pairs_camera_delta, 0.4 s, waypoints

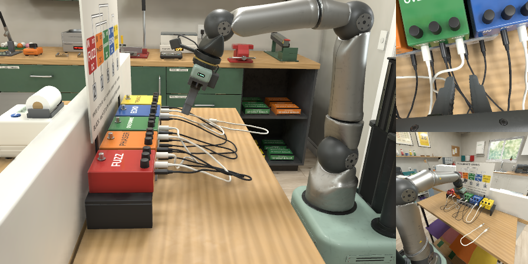R -29 -62 929, -37 87 34, 4 -35 94, 20. Camera 409, 3 -94 -35

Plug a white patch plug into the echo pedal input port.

position x=+43 y=-41 z=+111 rotation rx=-0.2 ry=+7.0 rz=+2.6
